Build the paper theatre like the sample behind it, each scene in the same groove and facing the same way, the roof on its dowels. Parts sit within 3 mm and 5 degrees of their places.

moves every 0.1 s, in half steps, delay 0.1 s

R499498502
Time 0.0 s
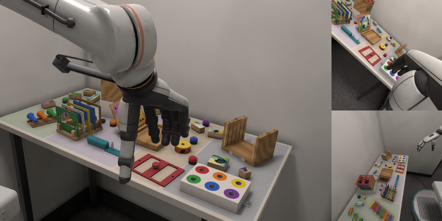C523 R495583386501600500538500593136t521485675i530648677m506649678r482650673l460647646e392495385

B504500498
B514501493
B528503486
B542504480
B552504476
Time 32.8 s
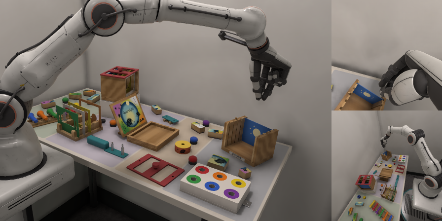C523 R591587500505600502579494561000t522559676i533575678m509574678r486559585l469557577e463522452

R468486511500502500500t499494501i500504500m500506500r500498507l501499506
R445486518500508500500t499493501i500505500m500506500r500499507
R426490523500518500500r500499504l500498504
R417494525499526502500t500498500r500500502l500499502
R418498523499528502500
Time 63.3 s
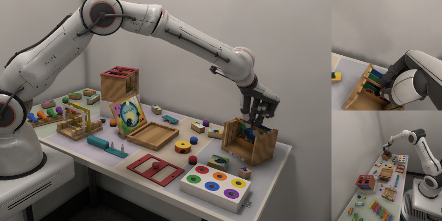C523 R586615498505600507581492558000t520556676i533577678m509577678r486561579l469559572e463521451

R492494498t500498500i500502500m500503500
R492490498t500497500i500502500m500503500
R495484497t500495500i500507500m500505500r500498505l501498504
R494478499t501495500i500506499m500505499l500498504
R483466501i500504499r500496506l501498508
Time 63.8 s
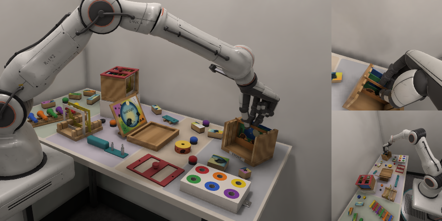C523 R585613497505600507581492558009t520552676i533583679m509583678r486559582l469558574e462520451

R466458506500504500500t501501500i500497499m500498500r500498511l501498509
R440458511500514500500t501506499m500497500r500499508
R421462516497522501500t500502500i500499500m500499500r500501506
R420470517497526501500t500501500i500501500m500499500
R432478513497526501500t501509497i499496499m500495498r500500498l500501498
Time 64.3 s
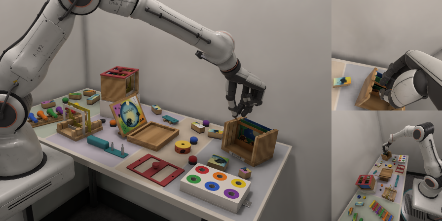C523 R570603501506600506589492545008t521553676i533582678m509583677r486557594l470555584e445507451

R440486511498524503500t500499500i500499500m500499500r499500500l500500501
R446488512498522503500t500502500m500499500l501500500
R449490511498524503500t500506498i500498499m500498499r500501497l501500497
R447490510496524502500t500498500i500501500m500501500r501500500l501500500
R447488510496524502500t499494502i500500501m500501501r500500501l500500501
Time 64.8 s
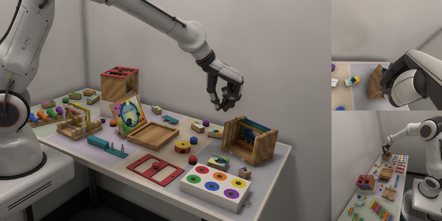C523 R557600503506600505596493526000t522560674i533579677m509579676r486558591l470556582e434502451

R444490511498526503500
R442490512499528502500l500500501
R431490514497534501500
R417490518496542502500
R404490520498548503500
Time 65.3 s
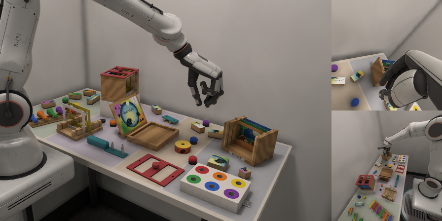C523 R540598507506600503600495498007t521552677i533580678m509581678r486557593l470556585e422498451

R397490520498554503500
R391492523498558503500
R387494525497560505500
R386496523497560505500
R381500524499564506500
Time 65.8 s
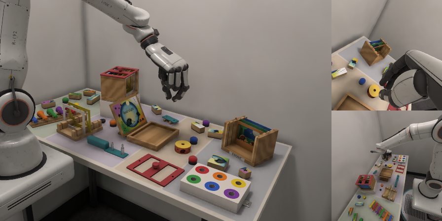C523 R508595513506600501582496443007t521552677i533580678m509581678r486557593l470556585e412496454

R375502526500566507500
R377504527500566507500
R375506526500568507500
R372508526500570507500
R370512527500572507500
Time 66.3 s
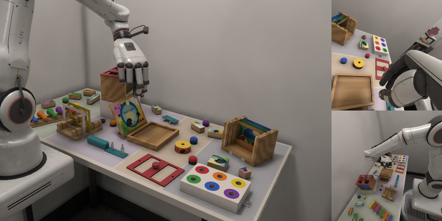C523 R478596520504600501539499408007t521552677i533580678m509581678r486557593l470556585e412498461

R372516526500572507500
R375518526503570507500
R373520524504570505500
R376522524504568505500
R387526521504562505500
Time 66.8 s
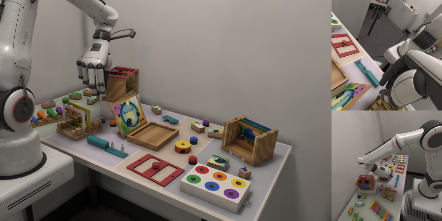C523 R440602528503600501468502405007t521552677i533580678m509581678r486557593l470556585e411500470

R401528518504554505500
R423530512503540507500
R448526509504524505500
R475520503
R491512499
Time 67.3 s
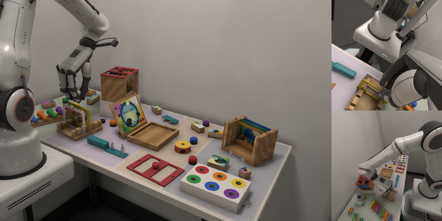C523 R423609531503600501440503420007t521552677i533580678m509581678r486557593l470556585e409500471

R498506499
hold
hold
hold
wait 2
R504500498
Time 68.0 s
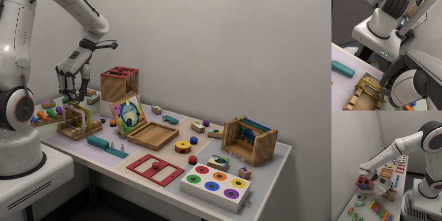C523 R422610531502600502440503420007t521552677i533580678m509581678r486557593l470556585e409501471

hold
R502500497
hold
hold
R502504497
R505512496499500502500
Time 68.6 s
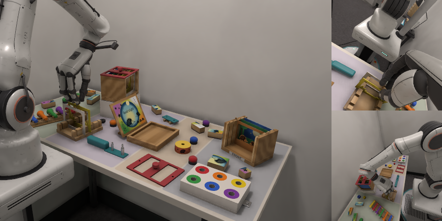C523 R423611531502600503440503420007t521552677i533580678m509581678r486557593l470556585e410501471

R504520498
R501526498
R499522497
R501514498
R501506498
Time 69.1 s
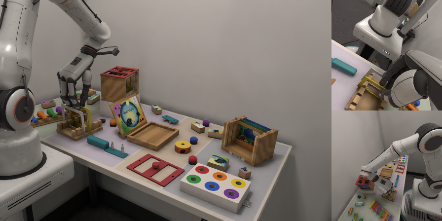C523 R423616531501600502440502420007t521552677i533580678m509580677r486557593l470556585e411502474

Rm500501501
Rt501506500i500495500m500497501
hold
Rt500506500i500494500m500496501
Rt500503499i500498499m500501500
Rt501510496i499496498m500498498r500500497l501500498
